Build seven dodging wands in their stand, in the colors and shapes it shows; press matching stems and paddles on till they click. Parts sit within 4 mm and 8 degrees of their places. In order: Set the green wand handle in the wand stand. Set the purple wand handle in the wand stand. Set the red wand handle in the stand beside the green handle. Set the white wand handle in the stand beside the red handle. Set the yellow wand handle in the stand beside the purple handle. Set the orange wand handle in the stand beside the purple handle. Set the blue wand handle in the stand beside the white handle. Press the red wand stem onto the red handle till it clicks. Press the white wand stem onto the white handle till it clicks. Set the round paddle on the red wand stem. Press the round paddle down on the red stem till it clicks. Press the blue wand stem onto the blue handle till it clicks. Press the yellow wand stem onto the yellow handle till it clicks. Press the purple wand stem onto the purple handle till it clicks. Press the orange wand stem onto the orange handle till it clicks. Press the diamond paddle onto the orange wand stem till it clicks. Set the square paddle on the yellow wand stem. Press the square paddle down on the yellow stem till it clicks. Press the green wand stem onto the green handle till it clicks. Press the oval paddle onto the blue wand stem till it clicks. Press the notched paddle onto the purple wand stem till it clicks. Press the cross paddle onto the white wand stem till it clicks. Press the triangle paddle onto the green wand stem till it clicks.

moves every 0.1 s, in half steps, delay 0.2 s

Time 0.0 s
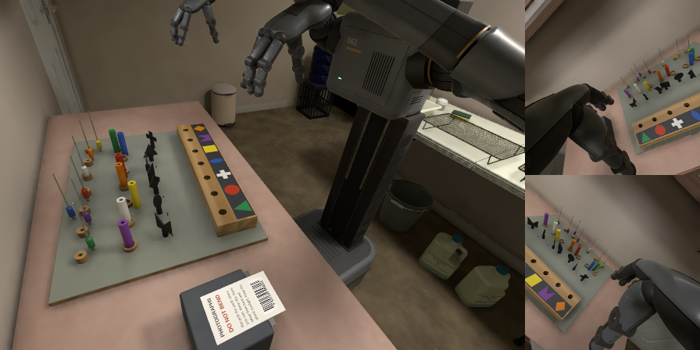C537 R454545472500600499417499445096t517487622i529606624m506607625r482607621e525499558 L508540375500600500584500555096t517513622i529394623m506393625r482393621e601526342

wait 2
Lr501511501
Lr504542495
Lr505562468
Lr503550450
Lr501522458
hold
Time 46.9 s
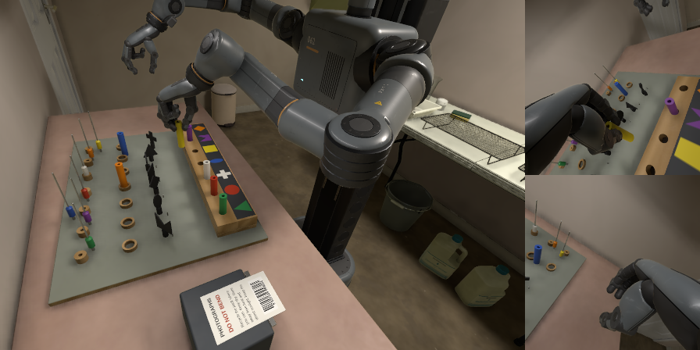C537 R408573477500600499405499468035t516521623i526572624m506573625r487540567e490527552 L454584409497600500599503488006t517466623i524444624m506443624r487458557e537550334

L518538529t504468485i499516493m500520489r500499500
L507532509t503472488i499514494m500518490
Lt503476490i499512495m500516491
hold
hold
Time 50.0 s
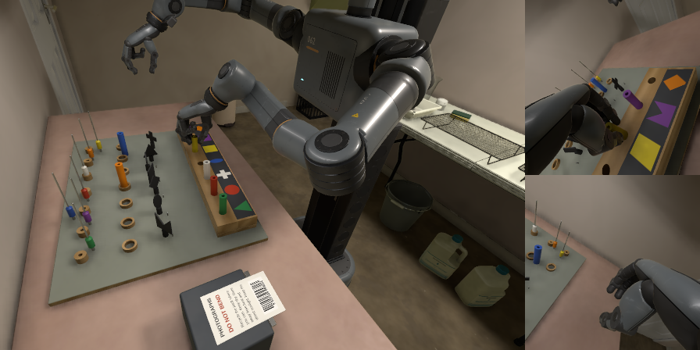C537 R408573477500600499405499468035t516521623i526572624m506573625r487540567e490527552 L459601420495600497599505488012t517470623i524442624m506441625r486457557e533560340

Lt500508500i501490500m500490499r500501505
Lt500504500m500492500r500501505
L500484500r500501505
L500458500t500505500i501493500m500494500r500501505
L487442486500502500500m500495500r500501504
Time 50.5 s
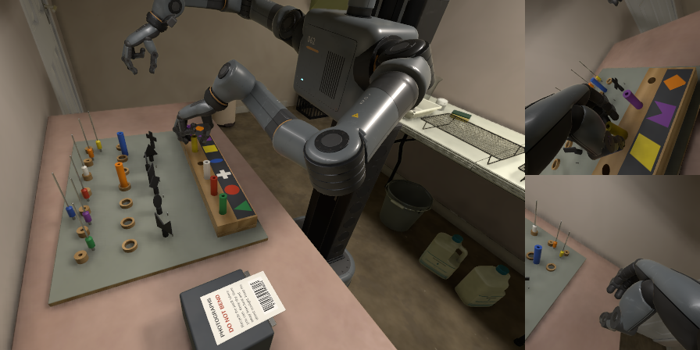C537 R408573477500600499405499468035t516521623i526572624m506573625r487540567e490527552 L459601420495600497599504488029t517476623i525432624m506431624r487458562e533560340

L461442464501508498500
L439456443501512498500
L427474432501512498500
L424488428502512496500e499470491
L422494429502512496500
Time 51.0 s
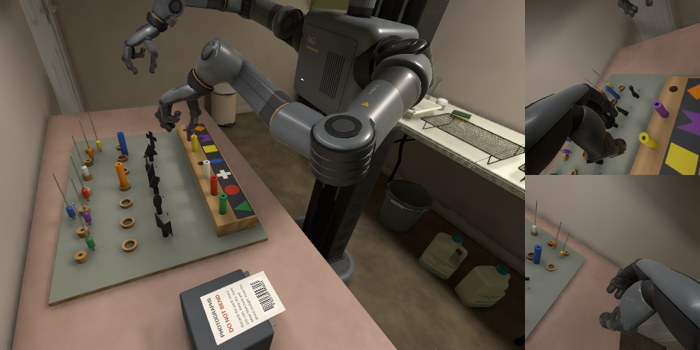C537 R408572477500600499405499468035t516521623i526572624m506573625r487540567e490527552 L450588411496600497598503482039t517481623i526426624m506426624r487459566e533552337

L422502429501512498500
L423510430503514499500
L431516433503514499500
L438526441501512498500
L455532457500510500500
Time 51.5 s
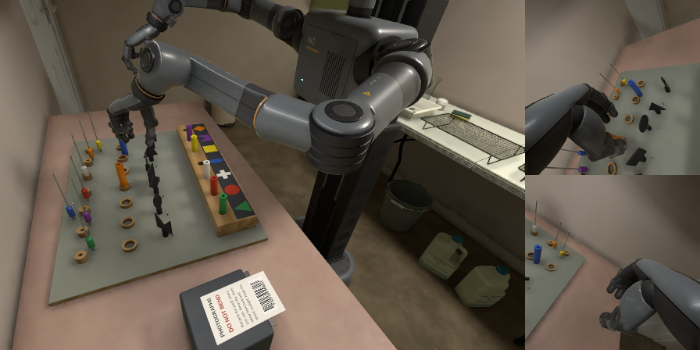C537 R408573477500600499405499468035t516521623i526572624m506573625r487540567e490527552 L429589392499600500595501470039t517481623i526426624m506426624r487459566e531547338

L475534478
L491528492499502502500
L499514497
hold
hold
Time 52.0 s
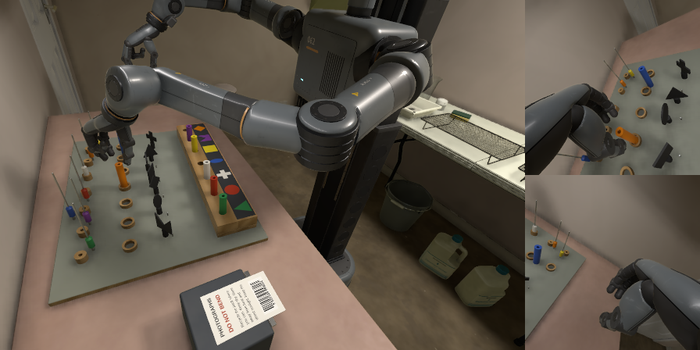C537 R408573477500600499405499468035t516521623i526572624m506573625r487540567e490527552 L420596384500600500593500464039t517481623i526426624m506426624r487459566e527549342

hold
L500514500t500497500i500501500m500503500
L500528500501502498500t500495500i500503500m500505500
L502532501m500505500
L500524500t500496500i500503500m500505500
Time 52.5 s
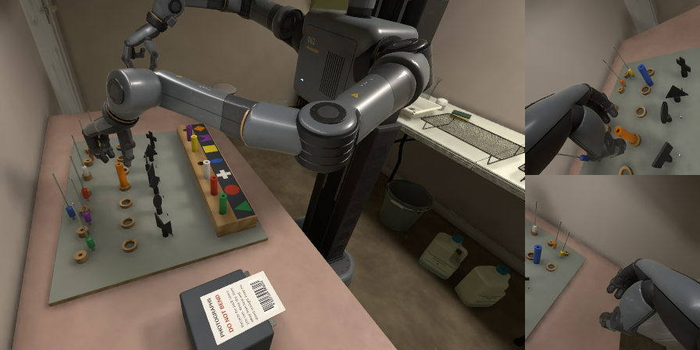C537 R408573477500600499405499468035t516521623i526572624m506573625r487540567e490527552 L420599384500600500593500464037t517480623i526426624m506427624r487459566e527550342

L500520500t500497500i500503500m500505500e500498500
L500514500t500497500i500503500m500505500e497498501
L501508498t500497500i500503500m500505500
L500502500t500497500i500503500m500505500
Lt500497500m500505500
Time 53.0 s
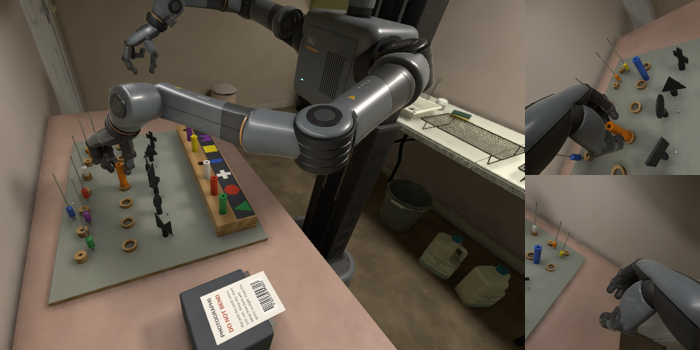C537 R408572477500600499405499468035t516521623i526572624m506573625r487540567e490527552 L420604384500600500593500463024t517474623i526431624m506436625r487459566e527551343

Lt500496500i500503501m500505500
Lt500496500i500503501m500505500
Lt500496500i500504500m500505500
Lt500501500i499506500m500500499
Li499506500m500499499
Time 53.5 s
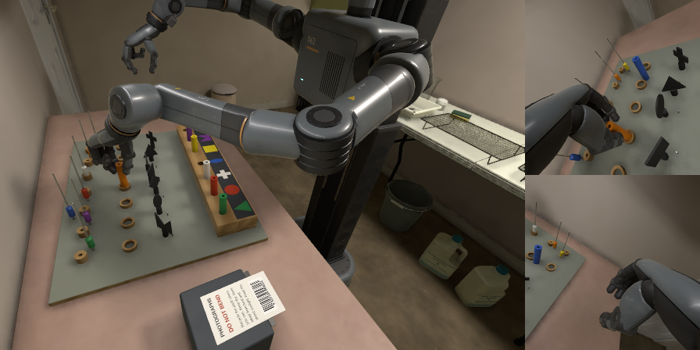C537 R408573477500600499405499468035t516521623i526572624m506573625r487540567e490527552 L420604384500600500593500463014t517470624i525435625m506443625r487459566e527552343

Li499506500
Li499506499
L500496500t501492498m500503499
L500472500t502481495i499507497m500507497r500500498
L502440501t503475491i499510495m500510495r500500497
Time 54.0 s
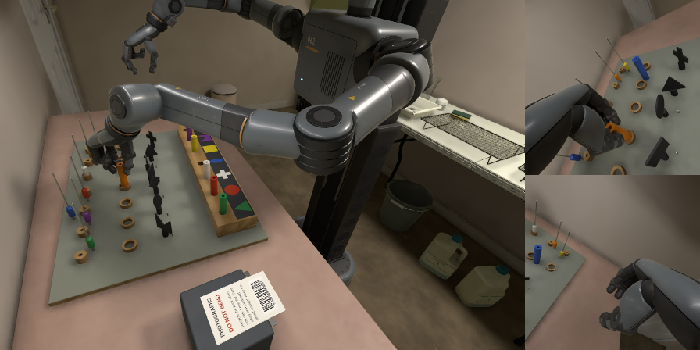C537 R408573477500600499405499468035t516521623i526572624m506573625r487540567e490527552 L420604384500600500593500463013t517472624i524443625m506442624r487459566e527552343

L505418509t503476491i499513494m500509495
L511414524t503474490i499516494m500511495r500500497
L522432555t503475490r500500497
L532460583500500500500i499516493m500511494
L538480599499500502500r500500497
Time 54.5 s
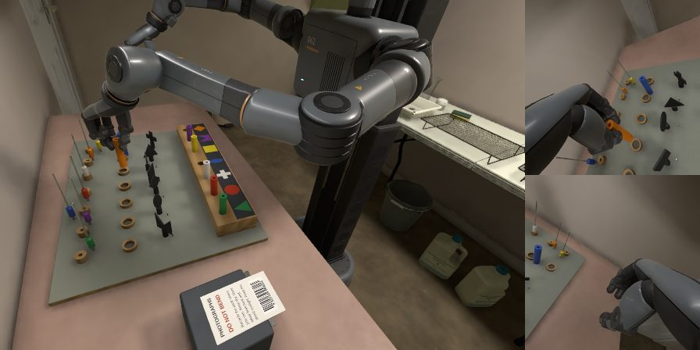C537 R408573477500600499405499468035t516521623i526572624m506573625r487540567e490527552 L422587388500600500593500463007t516467623i525442625m506444624r487459562e526546341

L540490600t504472488i499518492m500513493e488500512
L540496600502500501500t505468485i498520491m500514492r500499497e484500517
L540500600t506465482i498522490m500516490
L540502600
L540506600501502503500t505466483r500499499
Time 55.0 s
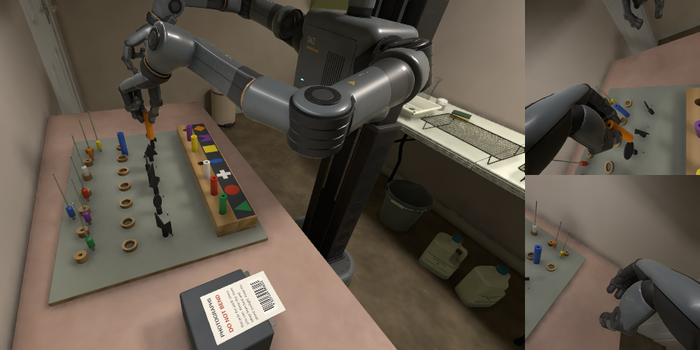C537 R408572477500600499405499468035t516521623i526572624m506573625r487540567e490527552 L432583415499600501593501464007t516466623i524442625m506444624r487459558e523545344

L540510600
L539516597
L534522587502500501500
L529528574501500503500t505469485i498522490m500515491
L519534547t505468485e489514526
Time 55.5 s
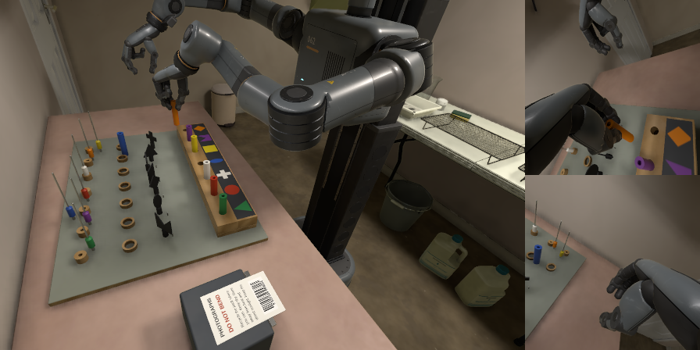C537 R408573477500600499405499468035t516521623i526572624m506573625r487540567e490527552 L443585441497600501593503463006t517465622i525441625m506445623r486457557e517548354

L510534522t504474489i498519492m500512493r500499499
L502522505t503477491i499517493m500511494
hold
hold
hold
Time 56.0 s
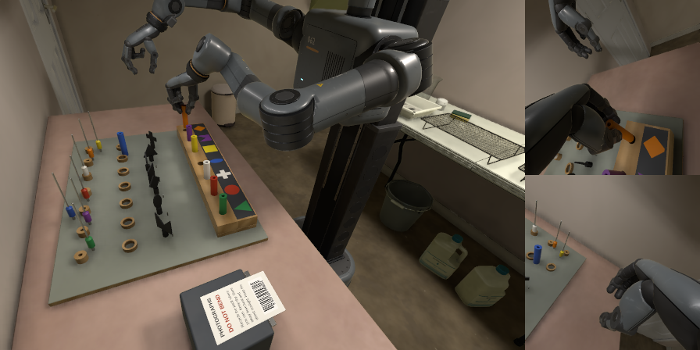C537 R408573477500600499405499468035t516521623i526572624m506573625r487540567e490527552 L446593450497600501593504463007t517466623i525441625m506445623r486457556e514552360

L501502498502500501500
L502506496504500502500
L502510496504500502500
L500512496
L499512497
L500510500
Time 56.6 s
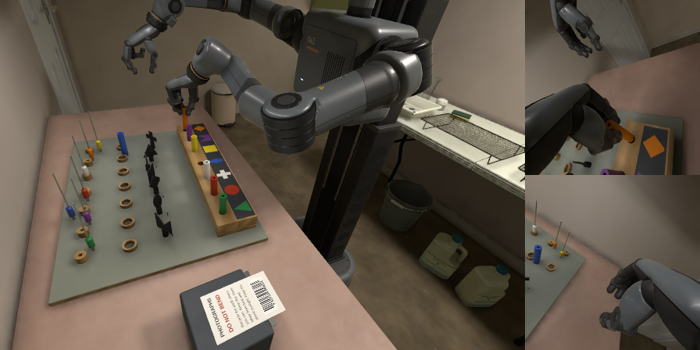C537 R408573477500600499405499468035t516521623i526572624m506573625r487540567e490527552 L446594450496600503593505463007t517466623i525441625m506445623r486457556e515554359

L502510501
L500512500
L500512500
L500510500
L500510500
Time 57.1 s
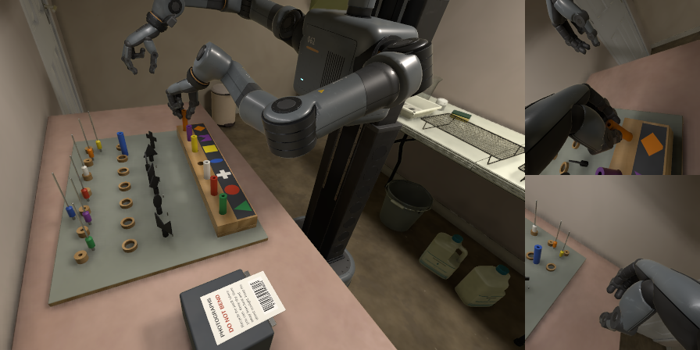C537 R408573477500600499405499468035t516521623i526572624m506573625r487540567e490527552 L446597449496600503593505463007t517466623i525441625m506445623r486457556e516555359

L502510501
L502512501
L500512500
L501510498
L501506498
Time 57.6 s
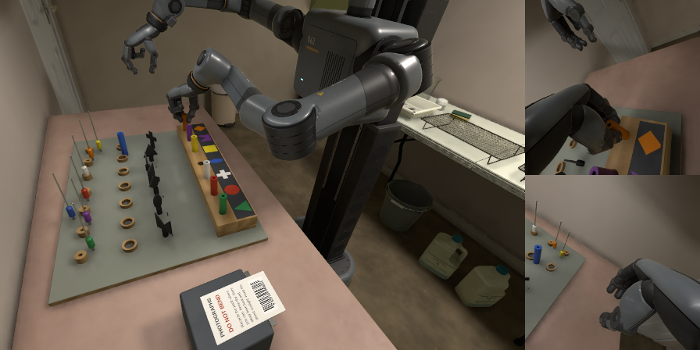C537 R408573477500600499405499468035t516521623i526572624m506573625r487540567e490527552 L446600450496600503593505463007t517466623i525441625m506445623r486457556e516557359

hold
L500500500
hold
Lt503480493i499515494m500509495
Lt501491498i499506498m500504498
Lt500501500i500499500m500499500
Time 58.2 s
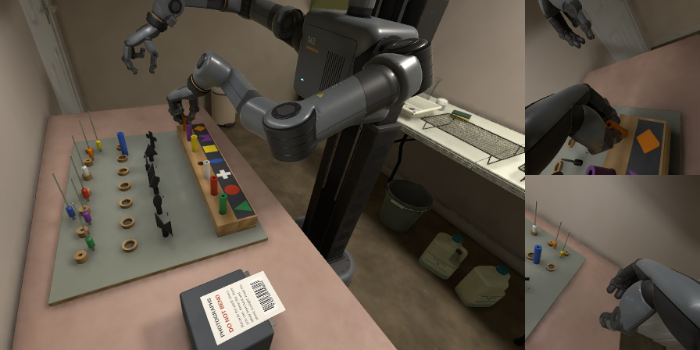C537 R408573477500600499405499468035t516521623i526572624m506573625r487540567e490527552 L446602449496600503593505463007t517466623i525441625m506445623r486457556e517558359

hold
Lt500501500i500498500m500498500
Lt500502500i500498500m500498500
Lt500504500i500496500m500495500r500500501
Lt500508500i501491499m500488500r500501505
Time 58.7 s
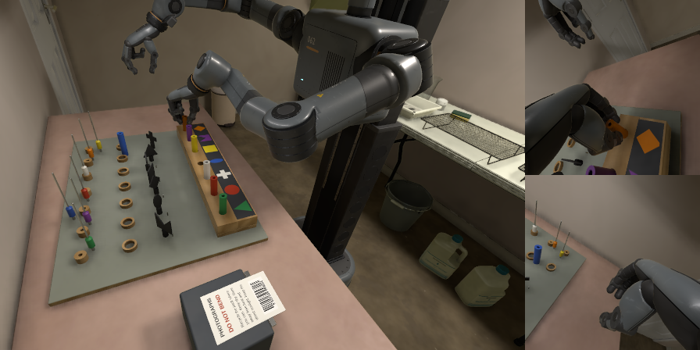C537 R408573477500600499405499468035t516521623i526572624m506573625r487540567e490527552 L446602449496600503593505463012t517469623i525438625m506443623r486457556e517558359

L500500500t500506501i501493500m500490501r500503506
Li500496500r500502507
L500488500t500503500i500497500m500496501r500502506
L500464500t500505500i500495500m500494500
L489446491500494500500r500500502
